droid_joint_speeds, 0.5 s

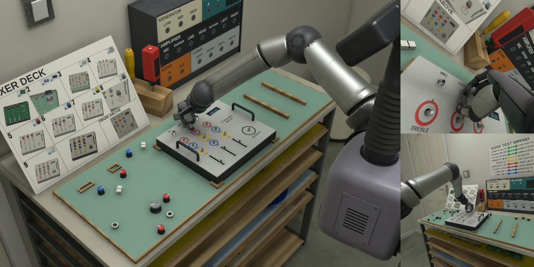R joints 118 23 27 81 -97 -41 94, 626 -206 48, 0 0 -100, 86 -51 0, 6, tips 14 26 91, 15 51 92, 5 37 57, -8 34 51. Torso joints 723. Base. Camera -32 743 970, 42 -65 -64, -84 -54 0

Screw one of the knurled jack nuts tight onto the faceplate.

[-0.17, -0.26, 0.07, -0.40, 0.41, -0.61, 0.50, 1.00, 0.000, 0.000, 0.000, 0.001, -0.001, -0.003, 0.000, 0.000, -0.003, 0.000, 0.001, -0.003, -0.001, 0.000, 0.000, 0.000]
